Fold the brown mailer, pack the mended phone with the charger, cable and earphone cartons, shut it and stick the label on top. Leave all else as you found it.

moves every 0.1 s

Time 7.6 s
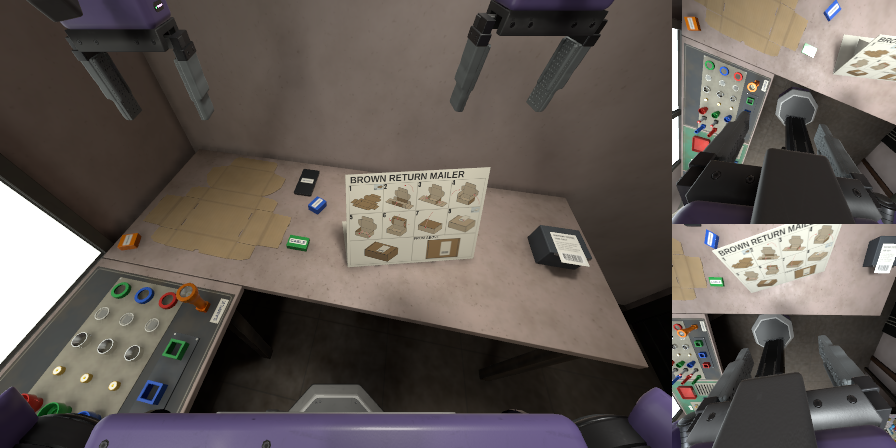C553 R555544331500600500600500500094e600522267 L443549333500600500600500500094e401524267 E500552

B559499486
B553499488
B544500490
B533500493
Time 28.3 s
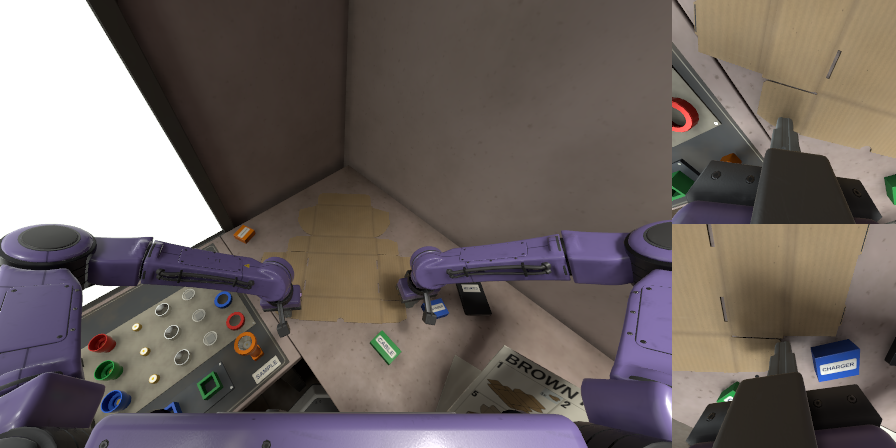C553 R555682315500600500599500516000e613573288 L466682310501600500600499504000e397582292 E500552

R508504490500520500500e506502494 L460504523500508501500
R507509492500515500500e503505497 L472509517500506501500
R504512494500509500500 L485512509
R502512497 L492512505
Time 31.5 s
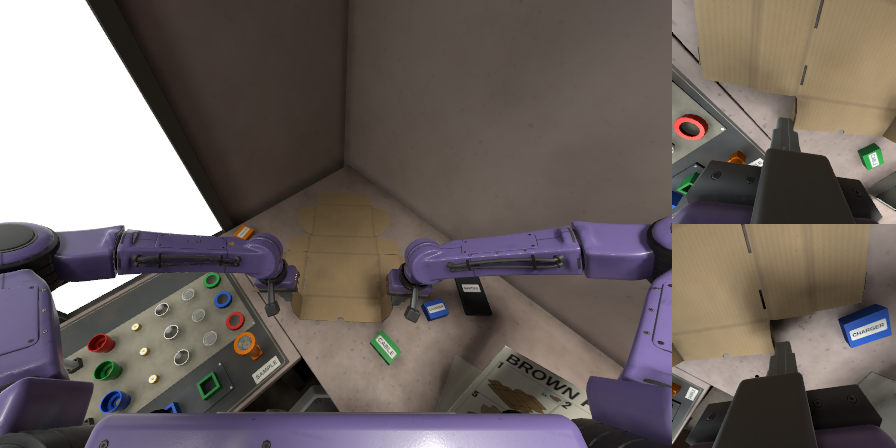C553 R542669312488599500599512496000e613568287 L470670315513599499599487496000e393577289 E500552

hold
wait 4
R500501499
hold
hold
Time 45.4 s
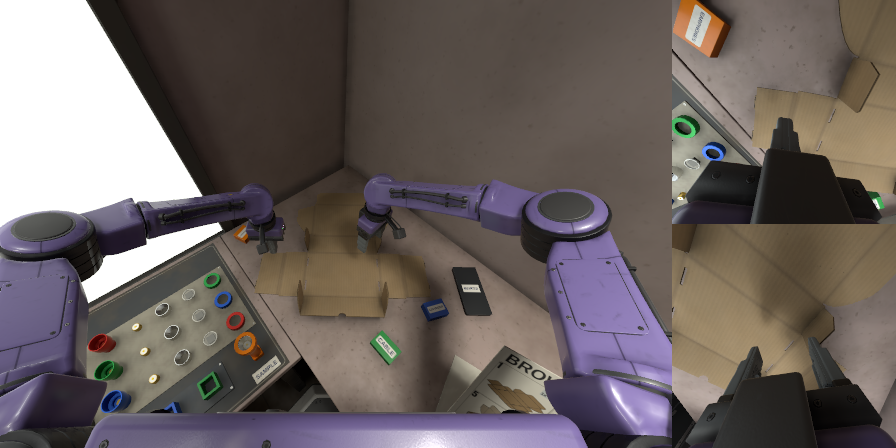C553 R528665357498600499565502576067e584576304 L452669351500600500600500498000e400578295 E500552

R491527486501449498500e495520501 L456520474
R494534488501451499511e497524499 L463521478500500500500
R496539491501459500500e497527498 L472523485
R497542494500470500503 L480524490
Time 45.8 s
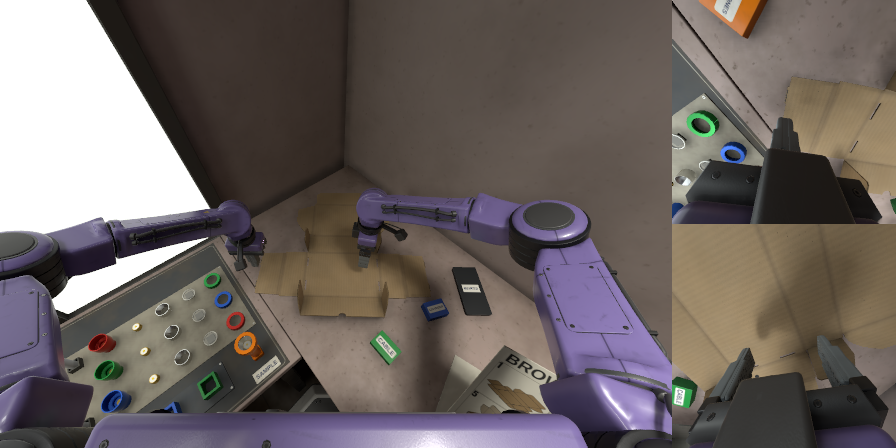C553 R525675353500600500517500598091e583583304 L439676344500600500600500498000e391580288 E500552

R499539496500483500500 L487523495
R499532498 L492519498
R500521499 L496512499
hold
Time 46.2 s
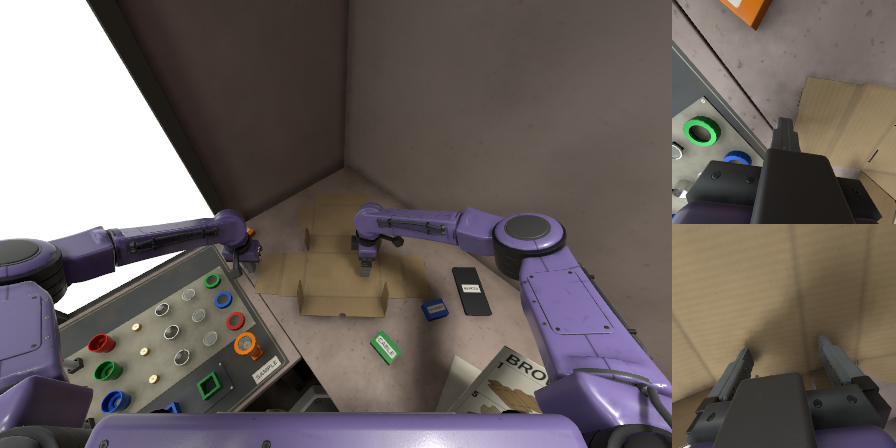C553 R525685352500600500503500600093e580589304 L436682342500600500600500498000e391583287 E500552

hold
hold
hold
hold
R500507499 L502508501
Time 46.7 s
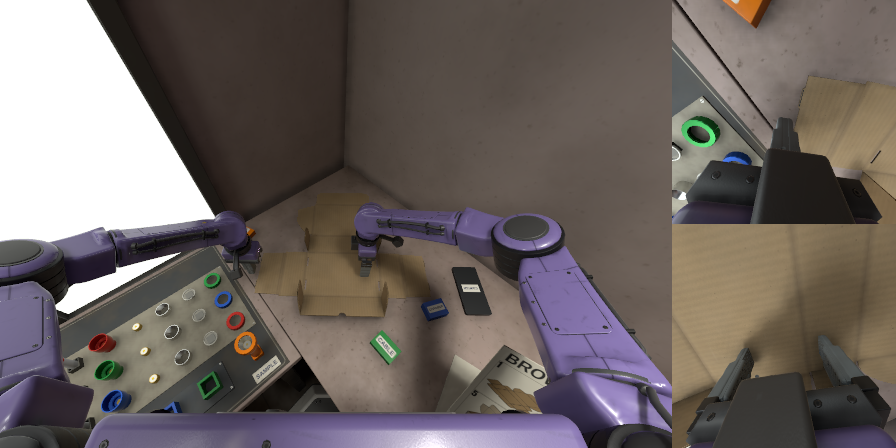C553 R525685352500600500503500600093e580589304 L435682343500600500600500498000e391583287 E500552

R500509499 L505515501
L509515500
L511510500
L510504501
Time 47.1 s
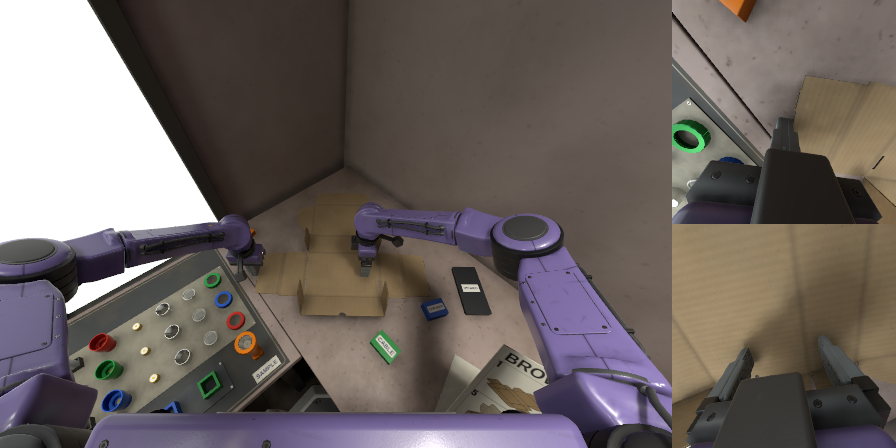C553 R525685353500600500503500600093e579589305 L437686343500600500600500498000e393584289 E500552

L507499501e502502502
L507487501e497497498
L510473501
R500509499 L519461501
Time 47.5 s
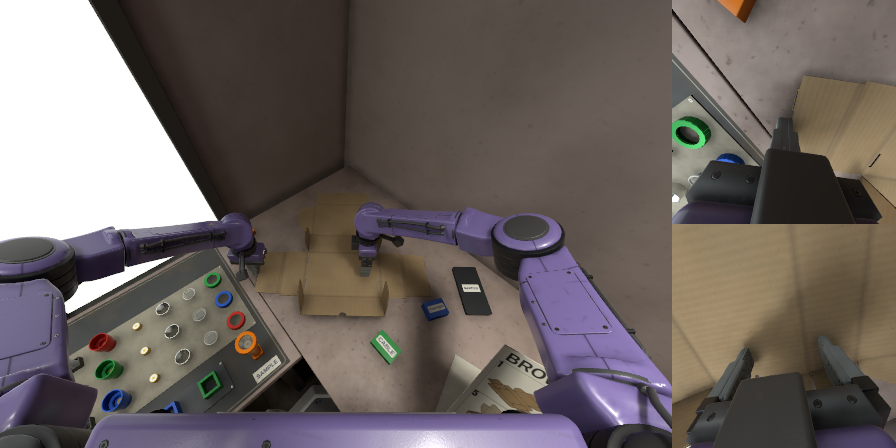C553 R525685353501600500503500600093e580589305 L438684343499600500600501498000e393583289 E500552

L529459501
L530469501
L525482501
L507490502
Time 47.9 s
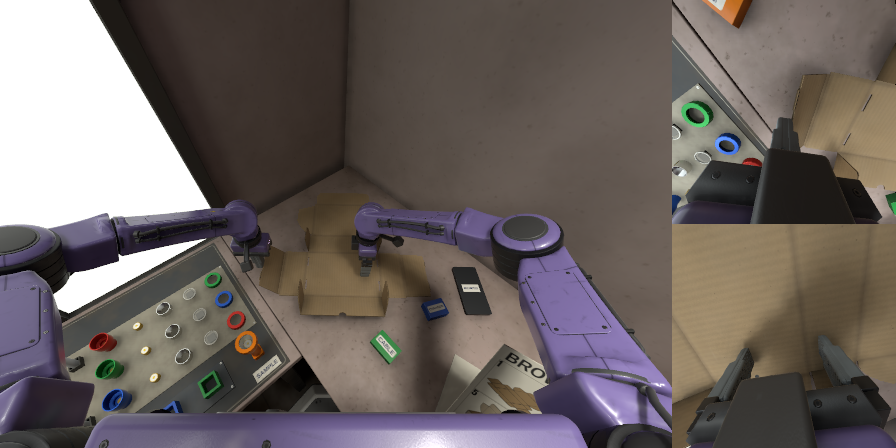C553 R525685353500600500502500600093e580589305 L445672343499600500600501498000e393578291 E500552

L493492502500501499500e491498492
L495486502500508499500e491498492
R500509499500500500500 L506479502500515499500
L520478500500521499500
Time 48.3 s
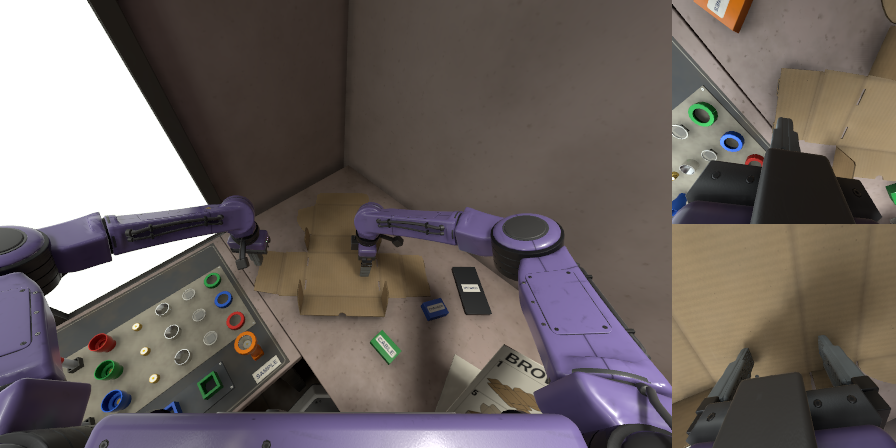C553 R525685353500600500502500600093e580589305 L445667343500600500600500492000e392577289 E500552

L528481499500524500510
L534487498500525500507
L537492498500525500500
L539497497499525500500e520502516
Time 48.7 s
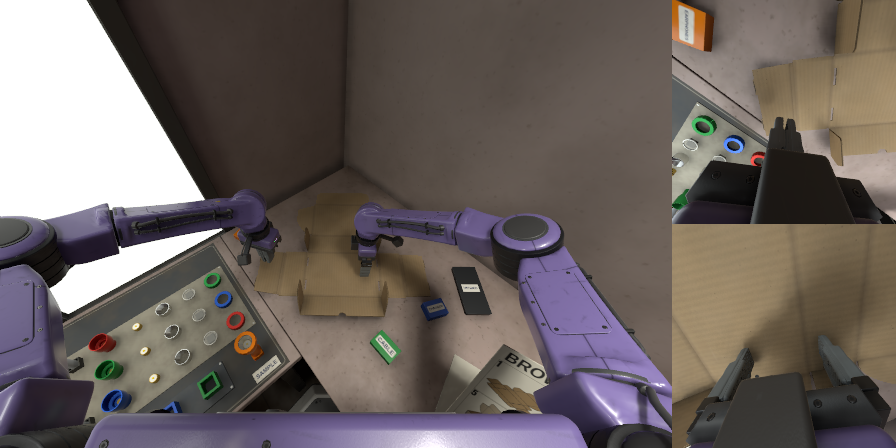C553 R525685353500600500502500600093e580589305 L454662342500600501594500466004e395575292 E500552

L540499497499525500513e522504517
L541501496500525500500e523506514
L541501496500525500515e525505516
L541501496500525500500e524505514
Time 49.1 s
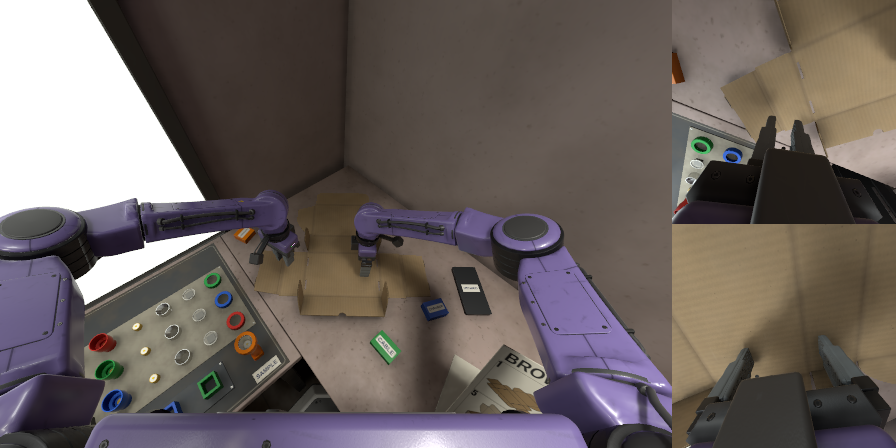C553 R525685353500600500502500600093e579589305 L467662340500600500581500442024e402576297 E500552

L541501496500525500506e526506514
L541500496500525500500
L541501496500525500507
L541501496500525500500
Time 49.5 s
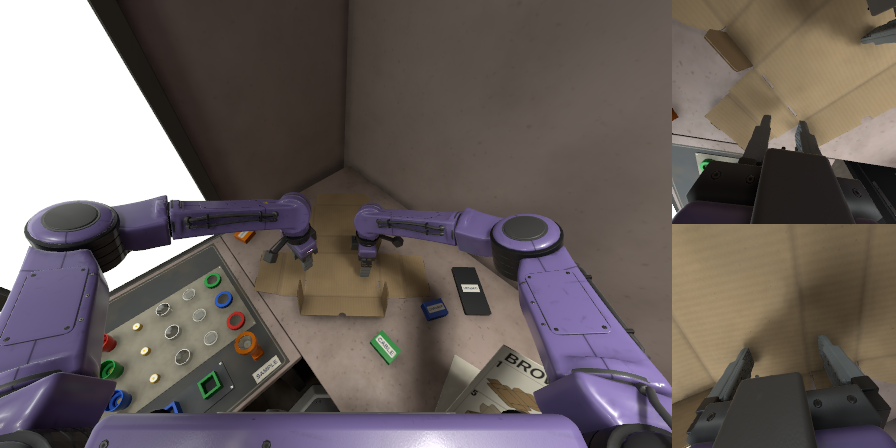C553 R525685353500600500502500600093e579589305 L478662339500600500565500424037e411578301 E500552

L541501496500525499507e529506511
L538502493500525500500e527509509
L535503489501524500507
L529505479504524501500
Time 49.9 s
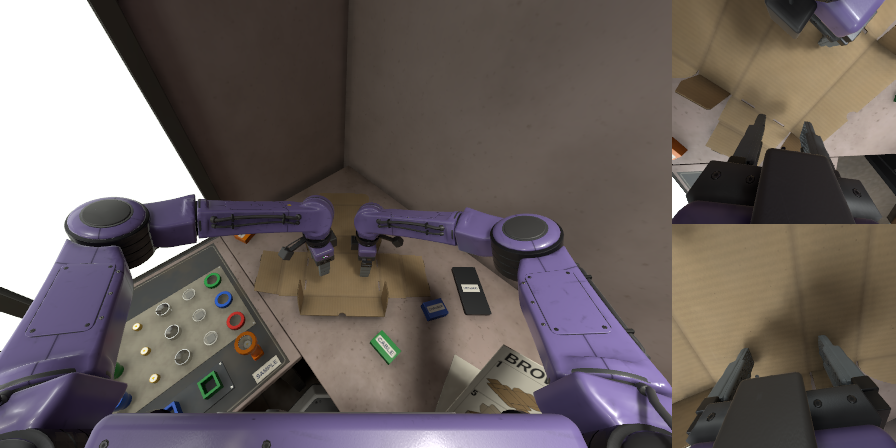C553 R525685353500600500502500600093e579589305 L492662336500600500539501408051e419580305 E500552

L524507468507523501508
L519509459510522501500e504501501
L515511455511521501509e504501501
L512517456511520501500e506506501
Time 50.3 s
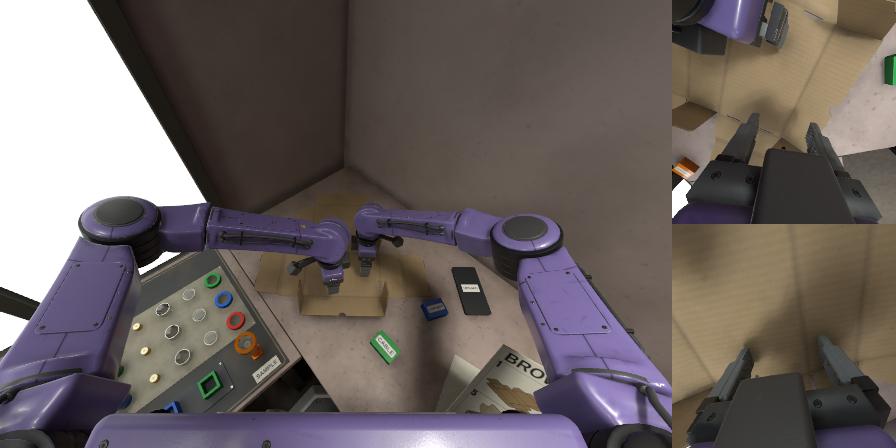C553 R525685353500600500502500600093e579590305 L498664327499600508518508402068e422580305 E500552

L510522461510519501507e508511501
L507532472507513501500e511517501
L505538483e511522500
L502537493501503500500e510522499
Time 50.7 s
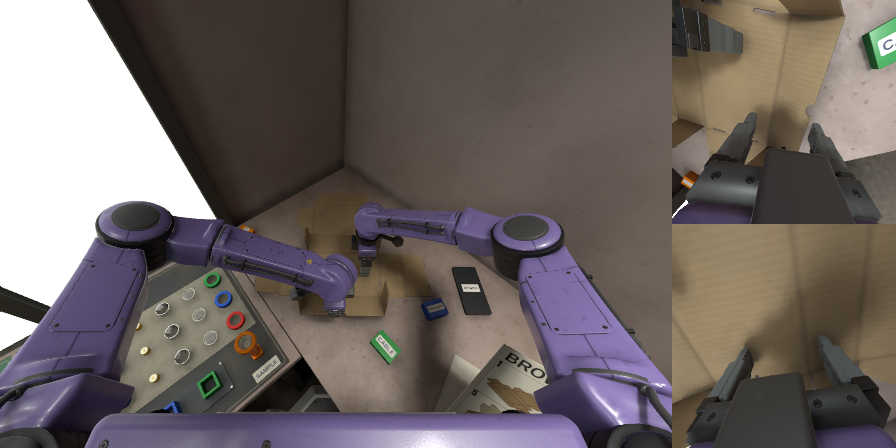C553 R525685353500600500502500600093e580589305 L501673314500598519499519402075e425584306 E500552

L501531498e506520498
L500520500
hold
L500505501
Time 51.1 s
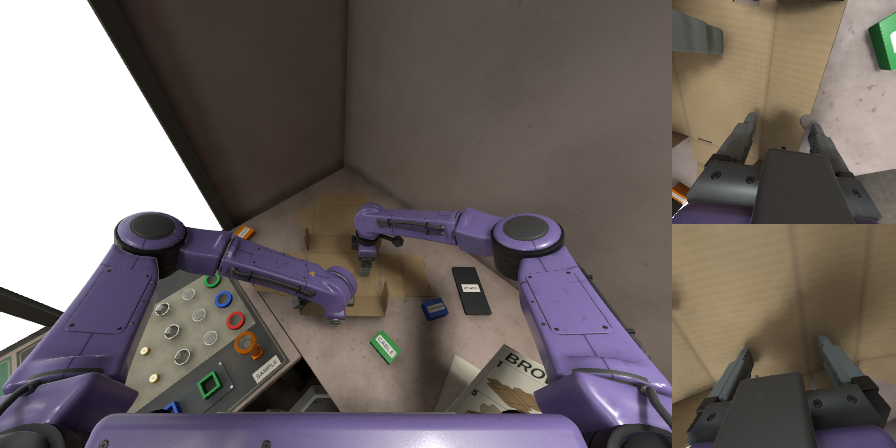C553 R525685353500600500502500600093e580589305 L502681313501598519498519402075e426589305 E500552

hold
hold
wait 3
L500501502
L500501503
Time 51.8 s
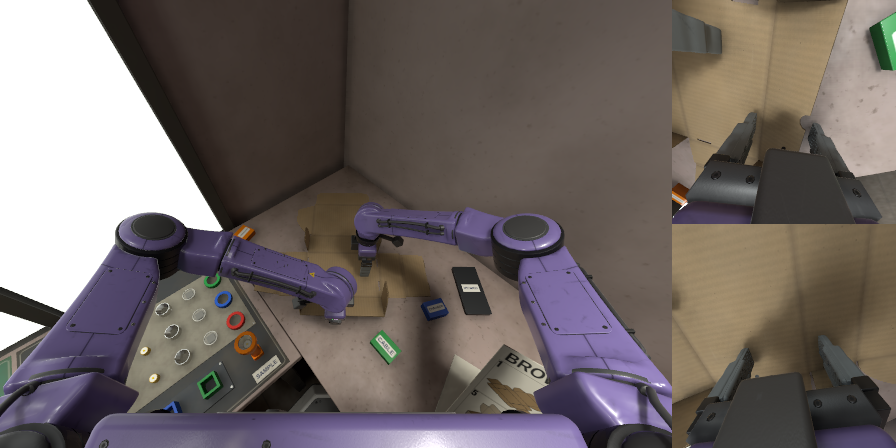C553 R525685353500600500502500600093e580589305 L502681313501598519498519402075e426589305 E500552

hold
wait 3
L500501502
L500498507
L500495512
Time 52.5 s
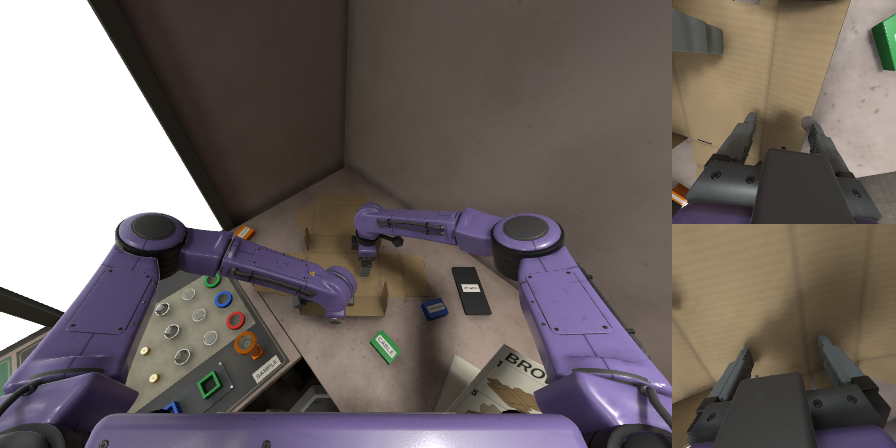C553 R525685353500600500502500600093e580589305 L502681314501598519498519402075e426589305 E500552

L500488514498500500500
L500482513495500500490
L501480514493500500500e497489501
L501481516492500500486e496493500
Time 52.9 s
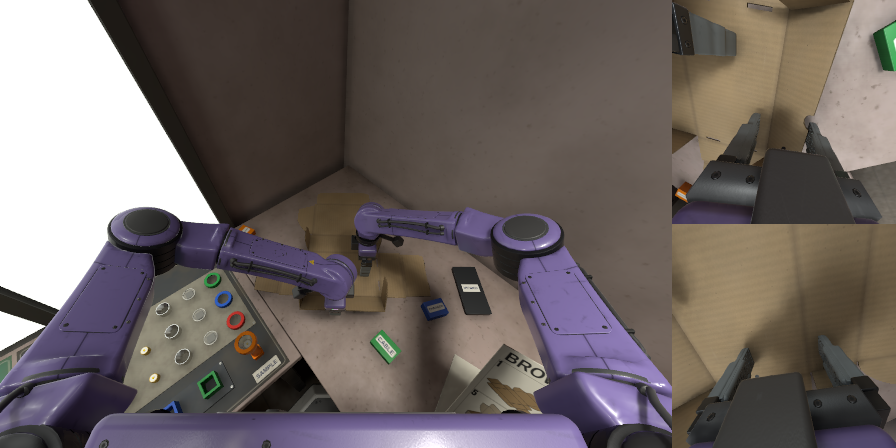C553 R525685353500600500502500600093e580589305 L502676317500599515498515401065e426586306 E500552

L500486516490500500500
R500509499 L500491517490500500486
L500496516490499500500
L500500515492499500481
